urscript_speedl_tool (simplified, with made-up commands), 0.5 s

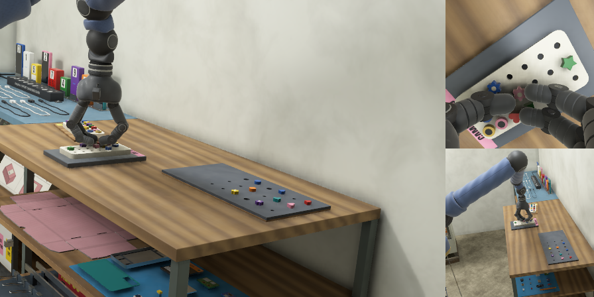R -288 392 1653, 0 100 0, -100 0 -2, 7, tips 0 -17 159, 15 15 160, -15 10 159. Base. Camera 429, 2 22 97, 100 -9 0

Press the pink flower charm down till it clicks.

speedl(in_tool([0.000, 0.000, 0.000, 0.00, 0.00, 0.00]), a=5)
rq_move(228)
set_thumb([0.000, -0.007, 0.000])
set_index([0.000, 0.012, 0.000])
set_middle([0.000, 0.010, 0.000])
set_base([0.000, 0.000, 0.000])
